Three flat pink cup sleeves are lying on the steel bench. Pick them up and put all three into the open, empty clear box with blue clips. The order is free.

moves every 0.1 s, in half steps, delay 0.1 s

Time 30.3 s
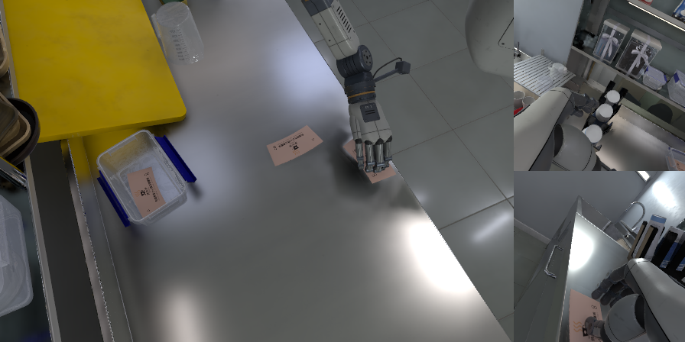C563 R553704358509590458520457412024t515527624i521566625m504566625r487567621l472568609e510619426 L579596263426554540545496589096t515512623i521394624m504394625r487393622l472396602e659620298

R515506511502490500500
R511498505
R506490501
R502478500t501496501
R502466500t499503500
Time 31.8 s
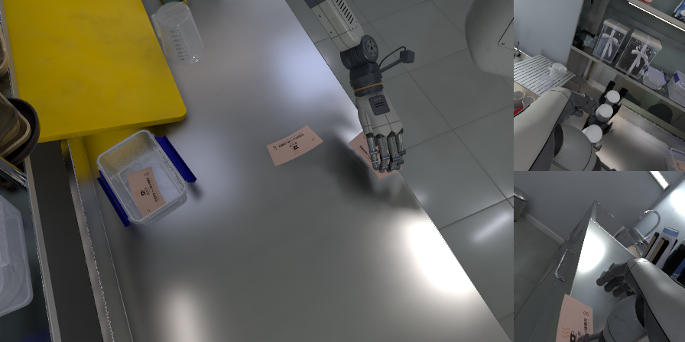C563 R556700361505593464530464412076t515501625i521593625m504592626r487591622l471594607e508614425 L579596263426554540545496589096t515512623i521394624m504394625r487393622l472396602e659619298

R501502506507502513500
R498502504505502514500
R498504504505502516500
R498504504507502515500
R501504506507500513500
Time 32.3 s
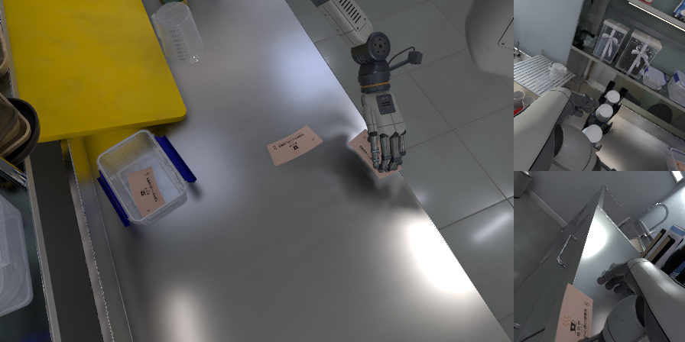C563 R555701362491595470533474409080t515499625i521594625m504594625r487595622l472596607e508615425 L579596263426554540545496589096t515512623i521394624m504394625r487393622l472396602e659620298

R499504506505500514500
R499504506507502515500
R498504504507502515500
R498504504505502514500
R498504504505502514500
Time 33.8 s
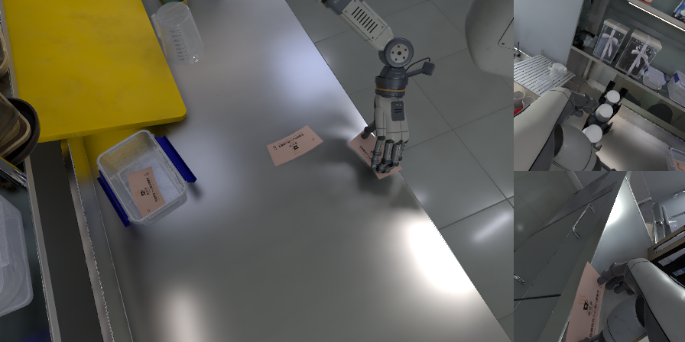C563 R553707366463591483534497406080t515499624i521594625m504594625r487595622l472596607e514626428 L579596263426554540545496589096t515512623i521394624m504394625r487393622l472396602e659619298

hold
R500506500500496500500
R500508502500492500500
R498508502500484500500
R496508500500476500500t501502500
R496508500500470500500
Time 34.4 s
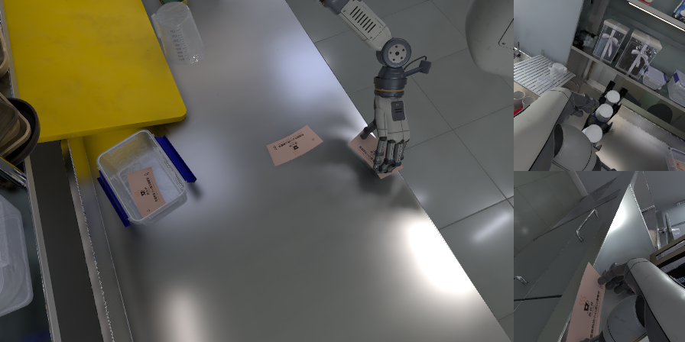C563 R553707366464591481542497409081t514498624i520594625m504594625r487595622l472596607e513625428 L579596263426554540545496589096t515512623i521394624m504394625r487393622l472396602e659620298

R498508500500468498500t502503500
R500506500500472498500i502500500
R498506498500478500500
R496508498498486500500t502504501i503500501
Rt502504501
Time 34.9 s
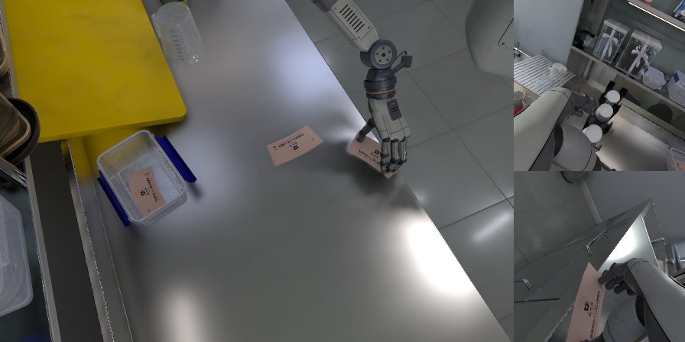C563 R554707365470591473562497421081t514498624i520595625m504594625r487595622l472596607e510619425 L579596263426554540545496589096t515512623i521394624m504394625r487393622l472396602e659620298

R498508500
hold
Rt503504501
R498508500500490500500t503505501
R498508498500478500500
R498508498500470498500i502499499
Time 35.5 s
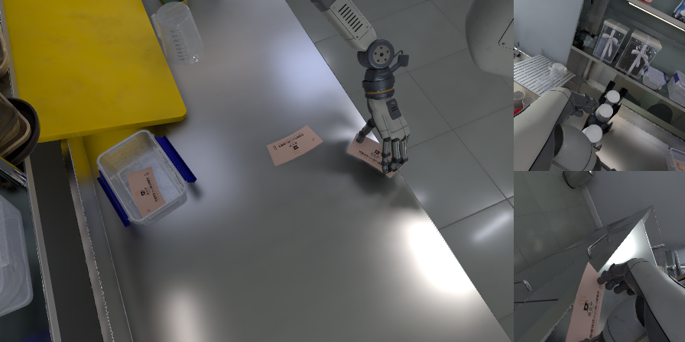C563 R554707365471591471566497425081t515498624i521595626m504594625r487595622l472596607e509618425 L579596263426554540545496589096t515512623i521394624m504394625r487393622l472396602e659620298

R498508498500466498500
R498508498500466500500t503505501
R497508494500466498500t503506501
R497506494500464498500
R497506492498464498500
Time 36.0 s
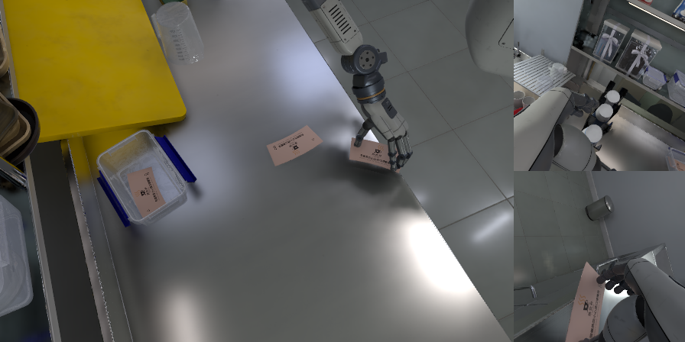C563 R554707365481592465585498448080t515499624i523594625m504594625r487595622l472596607e507614423 L579596263426554540545496589096t515512623i521394624m504394625r487393622l472396602e659620298

R501506492498468498500i499500500
R501506490498472496500
R503504490497480494500t502505501
R503500492i499500501
R501490490497502492500
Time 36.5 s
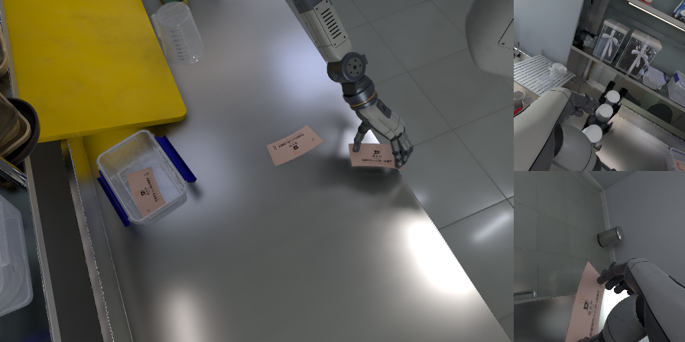C563 R554707365490591461595497469079t515500625i522594625m504594625r487595622l472596607e506612422 L579596263426554540545496589096t515512623i521394624m504394625r487393622l472396602e659620298

R501482490497510492500
R501478492498520496500t499498499
R499480488500528498500t498496499
R497486488500526500500
R497490490500520500500
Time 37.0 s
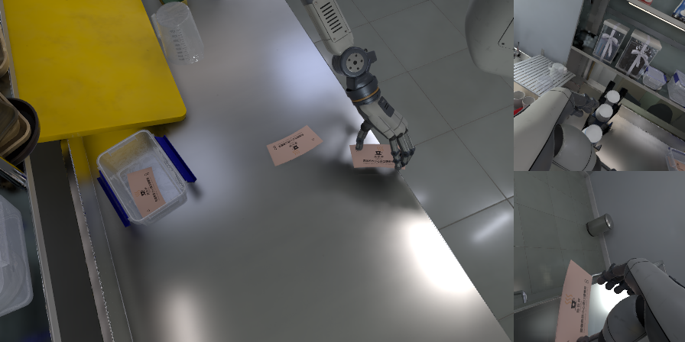C563 R554702362487591462589493454078t516501625i521594626m504594625r487595622l472596607e508611425 L579596263426554540545496589096t515512623i521394624m504394625r487393622l472396602e659619297

R499494494500510500500
Rt500499500
hold
hold
R498500496498514500500t500512500i500490499m500488500r500488500l501490502
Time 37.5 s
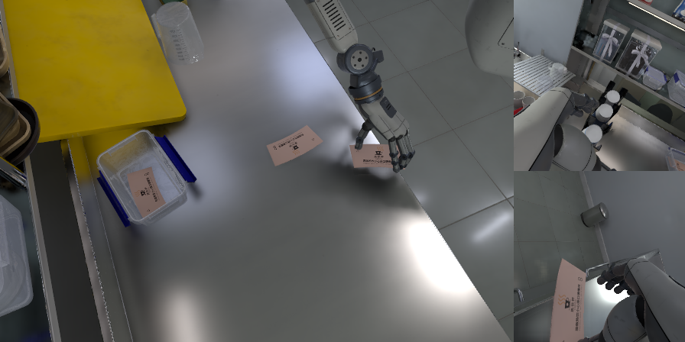C563 R554701361485591462585493449080t515499624i521594626m504594625r487595622l472596607e508610425 L579596263426554540545496589096t515512623i521394624m504394625r487393622l472396602e659619297

R493500493498528500500l501489502
R493498491500534500500t500511500i500490500m500488500r500488500l500489501
R493498489500536500500t500510500i500487500m500488500r500488500l500487500
R495500490496536498500t500510500i500488500m500488500r500488500l500487500e516524519
R502500496492536497500t500509500i500488500m500488500r500488500l500488500e523528526
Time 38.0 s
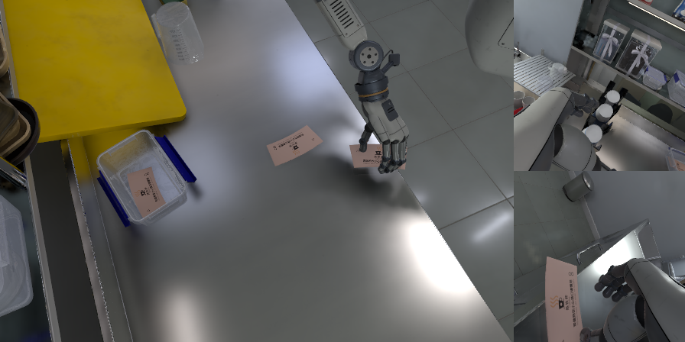C563 R552700359475591467568492427047t515515625i521577625m504577625r487577622l473578609e510614429 L579596263426554540545496589096t515512623i521394624m504394625r487393622l472396602e659619298

R508498499486534495500t500510500i500495500m500495500r500495500l500495500
R511498507483532494500t500509500i500495500m500495500r500495500l500497500e547530550
R515500513479528492500t500504500i500496500e546526544
R519502514473524492500i500499500m500499500e541524534
R524502520471520493500t500505498i500497499m500498499e534524523
